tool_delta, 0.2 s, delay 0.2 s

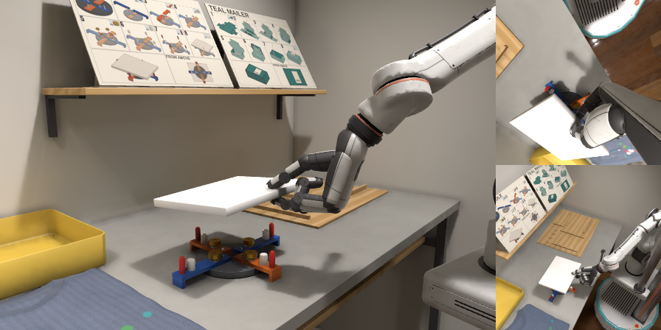R 59 188 776, -90 24 37, 20 97 -14, 0, tips 22 55 176, 24 85 177, 9 64 89, -15 61 79, -31 60 72. Base. Camera 358, 0 18 98, 100 0 0

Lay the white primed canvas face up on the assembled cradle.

R497524511500501498500t506542479i505464484m500499500r500500500l501499500 B500500500
